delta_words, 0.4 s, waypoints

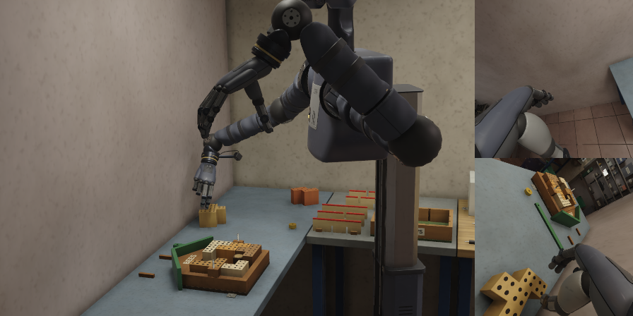R -145 699 2173, -25 97 0, 0 0 -100, 45, tips 15 17 125, 24 76 126, 7 77 126, -10 40 66, -21 39 60. L -10 229 1145, 0 100 0, 100 0 6, 96, tips 15 12 123, 21 -106 124, 4 -106 125, -13 -107 122, -28 -104 102. Base. Camera 797, -1 24 97, 100 4 0

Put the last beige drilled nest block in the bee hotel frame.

R left 1 down 13 away 8 cw 2 tipleft 1 open 1t500499500i500500500m500500500r500500500l500500500 L right 0 B500500500
